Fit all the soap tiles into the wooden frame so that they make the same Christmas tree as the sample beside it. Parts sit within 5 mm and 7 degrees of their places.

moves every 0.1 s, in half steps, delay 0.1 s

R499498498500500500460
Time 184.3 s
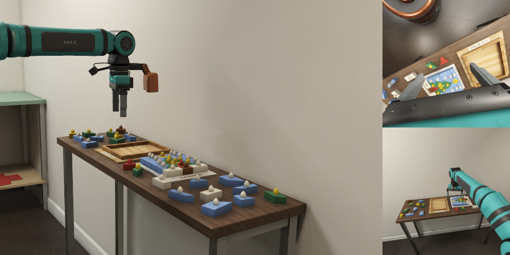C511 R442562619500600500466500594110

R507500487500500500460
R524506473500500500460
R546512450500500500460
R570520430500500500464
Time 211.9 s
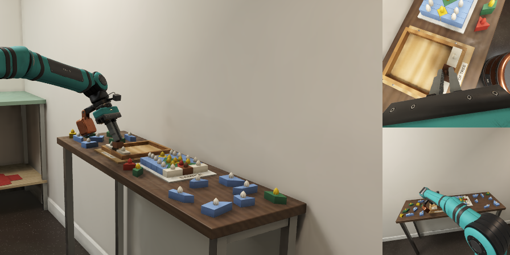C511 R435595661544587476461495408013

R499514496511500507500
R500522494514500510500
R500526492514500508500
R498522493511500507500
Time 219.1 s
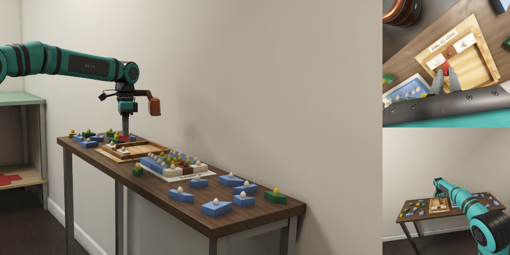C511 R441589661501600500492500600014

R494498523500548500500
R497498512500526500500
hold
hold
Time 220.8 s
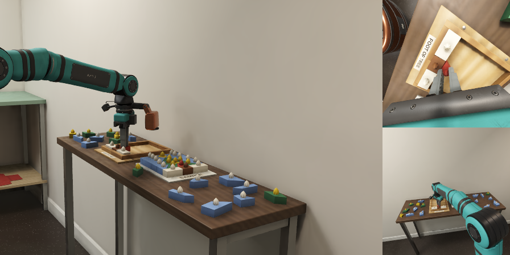C511 R439601665500600500520500598014

hold
R497498497500502500510
R497498497500502500507
hold
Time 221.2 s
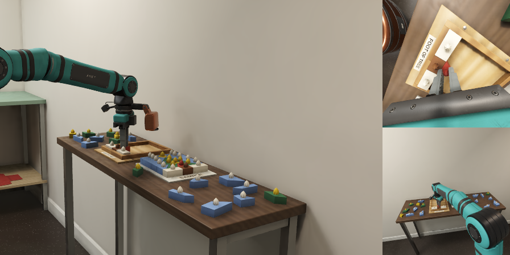C511 R439602665500600500520500598023

R499496498500500500500
R499494498
R501478496
R503462495
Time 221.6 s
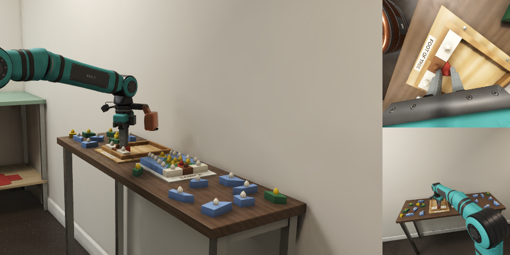C511 R439601665500600500520500598021

R517456482500502500500
R534460466500506500507
R560472439500510500500
R580480418500512500500
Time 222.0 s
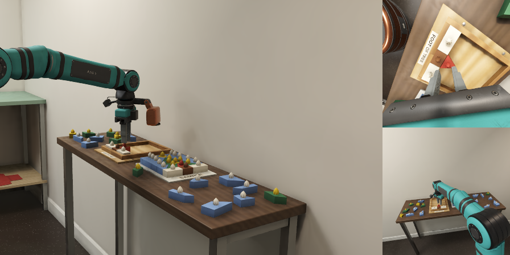C511 R444595661500600500523500597028

R596486401500514500500
R605488391500516500500
R611488387500518500500
R612490383500518500500
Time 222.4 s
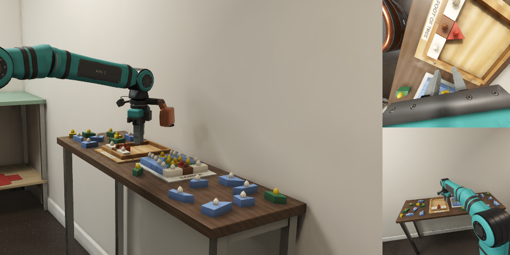C511 R459594646500600501530500595028

R614490383498518499500
R614492383499518498500
R614492383499518498500
R614492383501518498500
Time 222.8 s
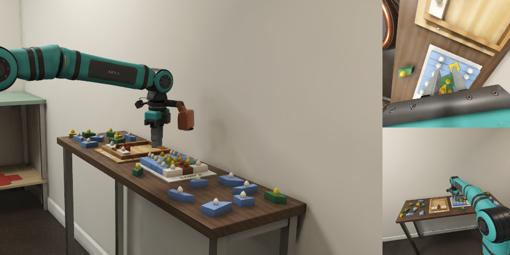C511 R477593628500600500540500592028

R614494383500518500500
R614494383500518500500
R612494383498518499500
R612496383498518499500
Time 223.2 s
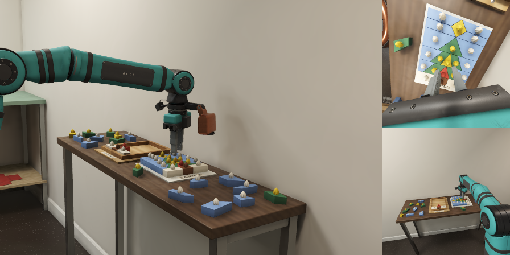C511 R495592610499600501548500587028

R614498383498518499500
R614498383499518498500
R614500383499518498500
R612500383501518498500
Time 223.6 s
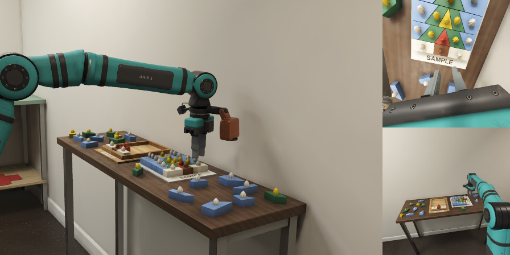C511 R513592593500600500557500582028

R614502383500518500500
R614504383500518500500
R614504383498518499500
R611504385498518499500
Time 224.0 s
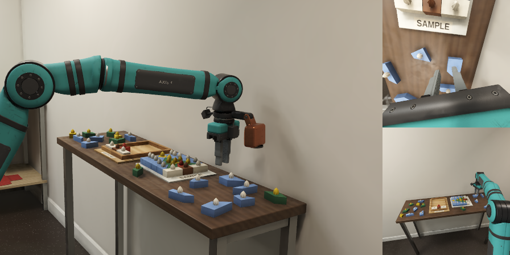C511 R531593575500600501564500576028

R611504385498518499500
R611506385500518500500
R608506388501518498500
R602506395501518498500
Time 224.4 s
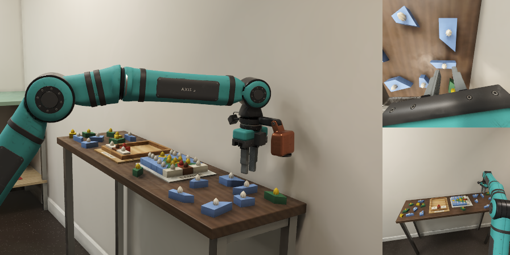C511 R549594557499600501572500570028

R586504411499514498500
R568504429498512499500
R543502455
hold
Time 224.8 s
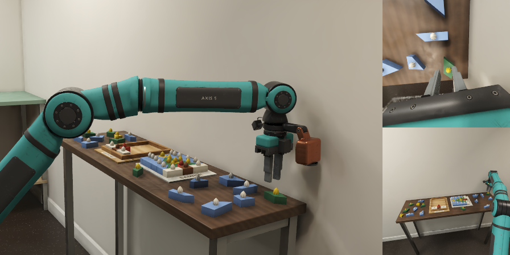C511 R561595546500600500576500565028

hold
hold
R498496499
hold
hold
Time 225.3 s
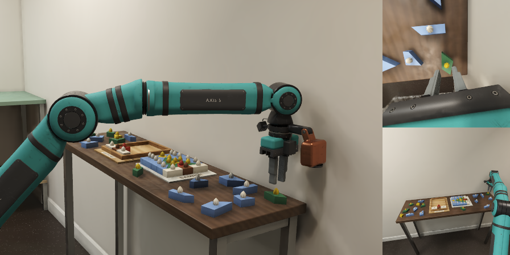C511 R562595544500600500577500564028

hold
R497496503
R497496505
hold
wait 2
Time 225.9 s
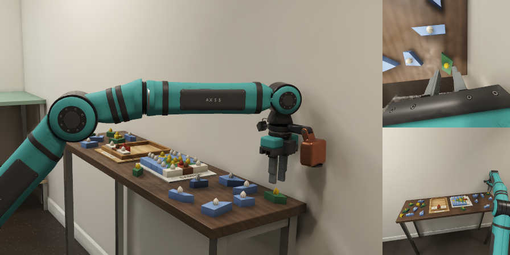C511 R562595544500600500577500564028

hold
R497520503
R497540503501498498500
R497548503
R497542503
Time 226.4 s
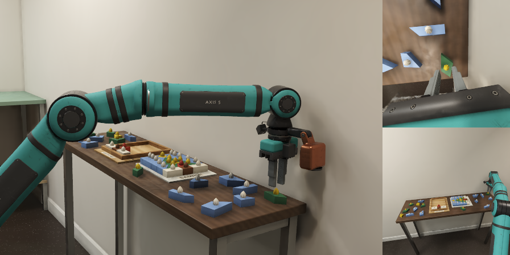C511 R562600545500600500576500565028

R498526501
R498514501500500500500
hold
R498500501500500500479
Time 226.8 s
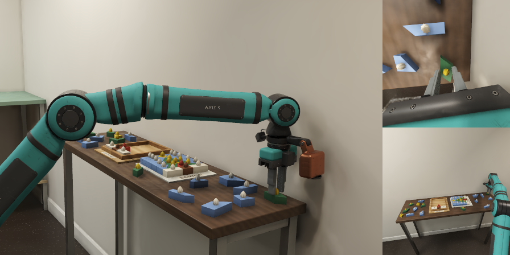C511 R562603545500600500576500565028

hold
R498498501
hold
R498494501
R498480501
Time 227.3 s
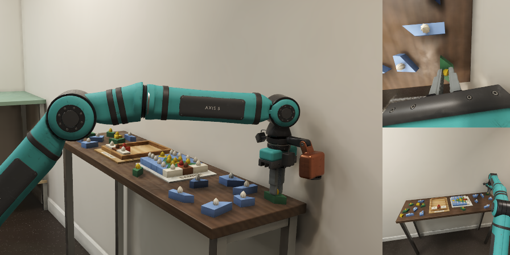C511 R562604545500600500576500565014

R495460503500498500500
R479438515500492500500
R459424530500482500500
R428424553500466500500
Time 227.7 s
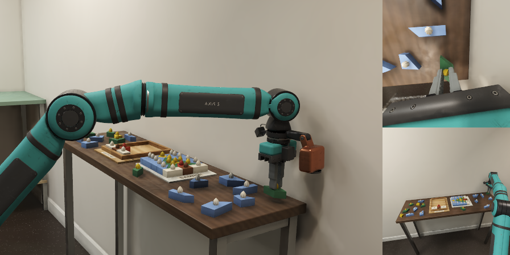C511 R560597546500600500574500567014

R404434572500454500500
R384452585500444500500
R374470593500438500500
R370482600500436500500
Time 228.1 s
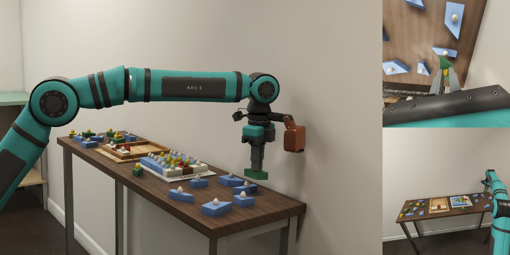C511 R545588558500600500553500585014

R369486604500434500500
R370488608500434500500
R373490611500432500500
R376490616500432500500
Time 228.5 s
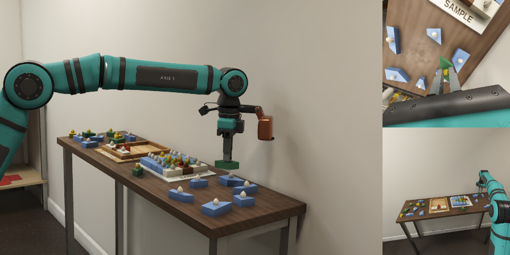C511 R525587574500600500520500598014

R381492620502432501500
R383494620502432501500
R385494621502432501500
R387496623500432500500
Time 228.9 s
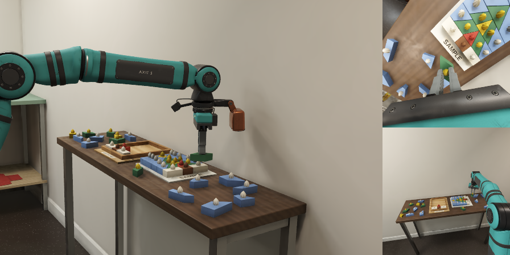C511 R507586593500600500483500599014

R387498623500432500500
R387498623500430500500
R387500623502430501500
R387500623502430501500
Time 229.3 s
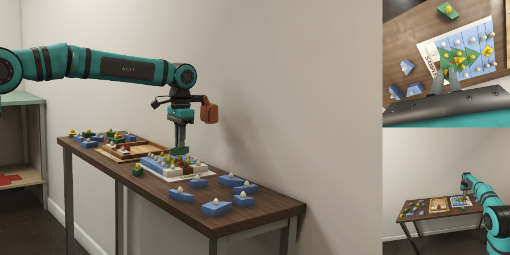C511 R491586610501600499452501588014

R387502623501432502500
R387504623501432502500
R387504623501432502500
R387504623502432501500
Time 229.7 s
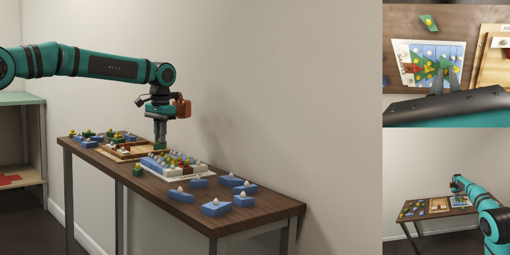C511 R472587631500600500420500561014

R389502622502432501500
R392504618500434500500
R398504612500436500500
R413504595500446500500
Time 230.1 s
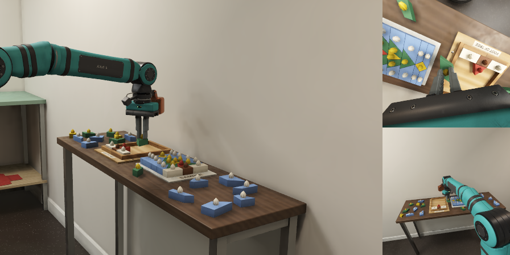C511 R455589650501600499404501528014

R431502575502458501500
R455500546502474501500
hold
hold
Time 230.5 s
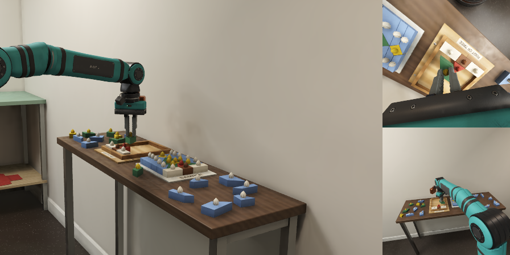C511 R446589659501600500401501510014

hold
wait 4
R501498496
hold
hold
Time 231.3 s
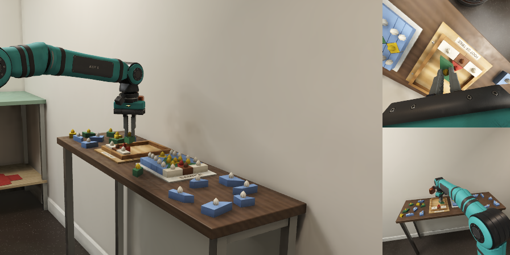C511 R445589660501600500400501510014

hold
hold
R499514498499498502500
R499534498
R499548498
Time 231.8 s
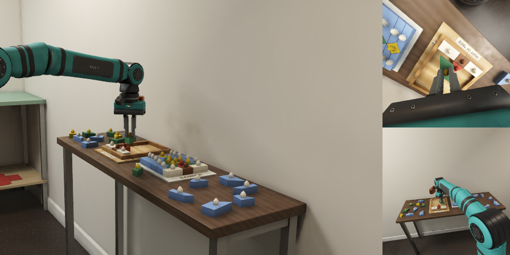C511 R446590659500600500400500509014

R499550498
R499544498
R497538497
R495526497
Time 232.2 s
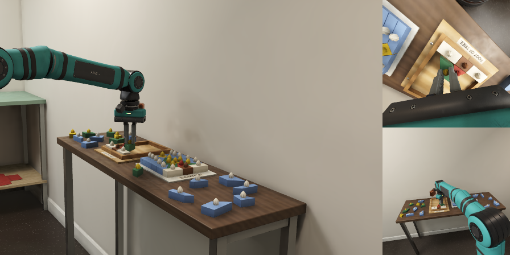C511 R446598659500600500400500509014

R493516496
hold
hold
hold
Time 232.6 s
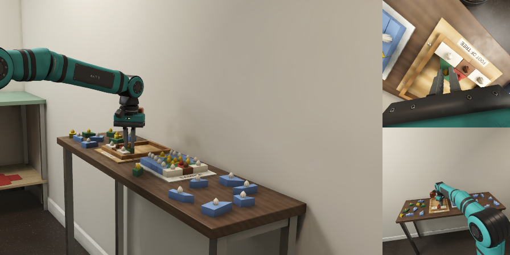C511 R445601659500600500400500509014

hold
R499496498500500500510
R499496498500500500507
hold
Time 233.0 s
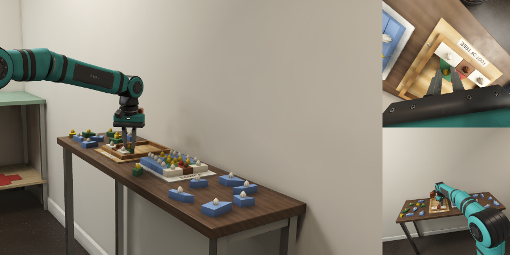C511 R445601659500600500400500509023

hold
R499494498
R499480498
R498462499500502500500
R488456515500512500500
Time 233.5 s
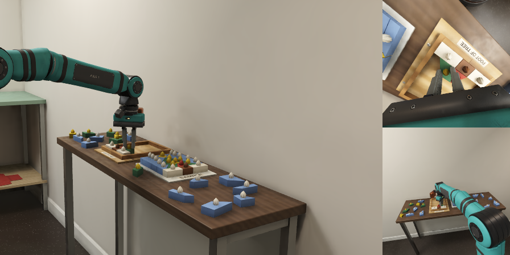C511 R445600659500600500400500509021

R474458537500524500507
R453470566500540500500
R436478593500554500500
R420482613500566500500
